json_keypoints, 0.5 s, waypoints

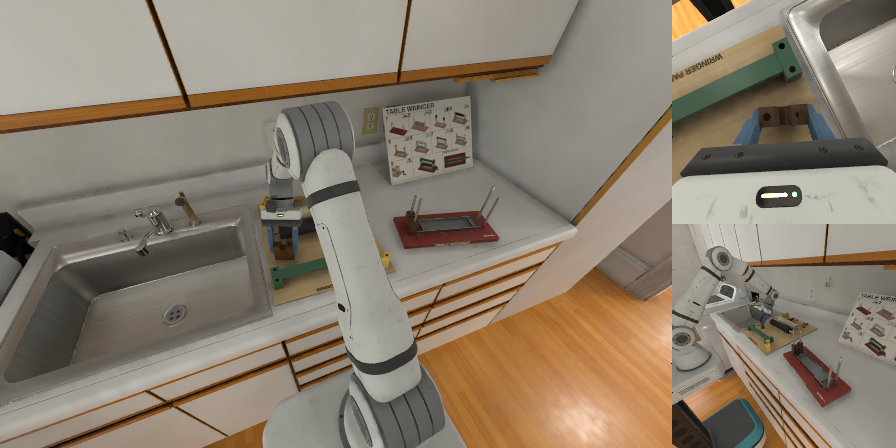R 536 70 52, -45 19 -87, 39 92 0, 57. Base. Camera 1 119 649, 67 -27 -69, -38 -93 0
{"arm": {"points": [590.4, 46.8, 156.5, 521.2, 34.0, 51.9, 551.4, 105.2, 51.8]}, "base": [0.0, 0.0, 0.000]}

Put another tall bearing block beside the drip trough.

{"arm": {"points": [530.7, -77.5, 228.1, 474.0, -116.3, 124.0, 468.1, -48.8, 124.1]}}
